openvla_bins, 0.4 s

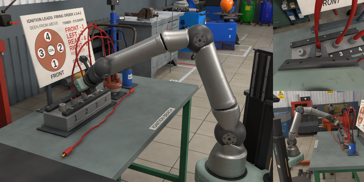R -261 11 1284, -62 44 65, 60 -28 75, 15. Base. Camera 1397, 0 -94 -35

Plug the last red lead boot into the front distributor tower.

128 128 128 128 128 128 70 128 128 128
